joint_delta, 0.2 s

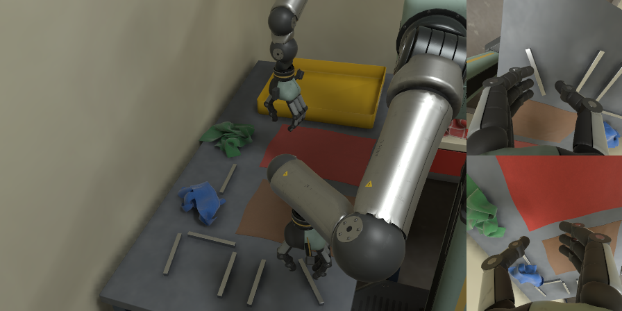R joints 101 29 -126 113 -58 -3 5, 446 -146 165, 0 1 -100, -97 24 0, 49, tips 0 -34 145, 23 32 146, 0 33 146, -23 33 146. L joints 11 72 -46 132 -76 -36 -28, 266 321 92, 0 0 -100, 96 28 0, 35, tips 0 27 145, 23 -25 147, 0 -25 147, -23 -25 147. Torso joints 871. Base. Camera 96 1051 998, 32 -72 -61, -93 -35 -7

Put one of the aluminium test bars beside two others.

R486539512510487481412501t500500500i500500500m500500500r500500500 L522483456495508478594501t500501500i500500500m500500500r500500500 B500500500
